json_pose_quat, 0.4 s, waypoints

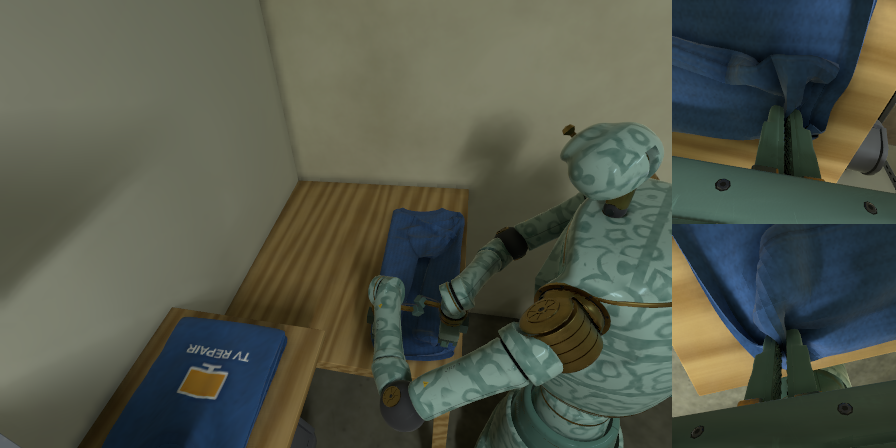R 324 138 30, 11 -1 -99, 41 -91 5, 7. L 468 226 29, 11 1 -99, -42 91 -3, 3. Base. Camera 34 758 1042, 55 -53 -64, -76 -64 -12
{"right": {"position": [0.324, 0.138, 0.030], "rotation": [0.015, 0.976, 0.211, 0.053], "gripper": 0.007}, "left": {"position": [0.468, 0.226, 0.029], "rotation": [0.054, -0.217, 0.975, -0.005], "gripper": 0.003}, "base": [0.000, 0.000, 0.000]}

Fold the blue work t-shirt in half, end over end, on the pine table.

{"right": {"position": [0.326, 0.128, 0.062], "rotation": [0.000, 0.976, 0.210, 0.063], "gripper": 0.008}, "left": {"position": [0.471, 0.217, 0.062], "rotation": [0.059, -0.217, 0.974, 0.007], "gripper": 0.001}}
